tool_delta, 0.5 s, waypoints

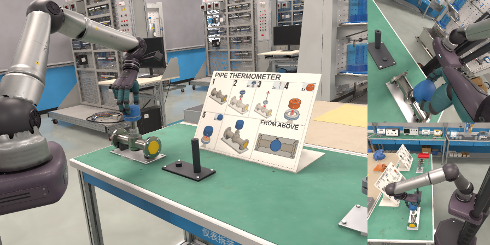R -205 240 1156, 0 100 0, -35 0 -94, 53, tips 17 13 124, 23 81 125, 7 81 125, -10 43 56, -22 42 51. Base. Camera 1214, -2 26 97, 100 8 0

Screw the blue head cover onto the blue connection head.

R498500500500500487515t499489500i500510500m500510500r500499502l500499501 B500500500
